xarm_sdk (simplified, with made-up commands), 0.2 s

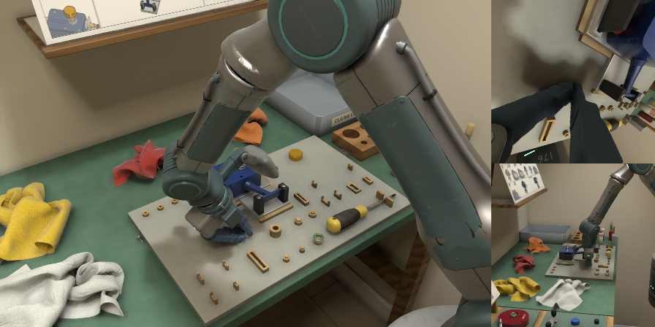R 505 3 24, -1 -49 -87, -2 -87 49, 3. Base. Camera 13 436 695, 59 -53 -60, -66 -75 0
arm.set_servo_cartesian([504.9, 2.9, 24.5, 150.8, 0.0, -1.6])
arm.set_gripper_position(27)
base.move(0.0, 0.0, 0.0)

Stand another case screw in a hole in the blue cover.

arm.set_servo_cartesian([505.2, 2.3, 24.8, 151.0, 0.1, -1.6])
arm.set_gripper_position(2)
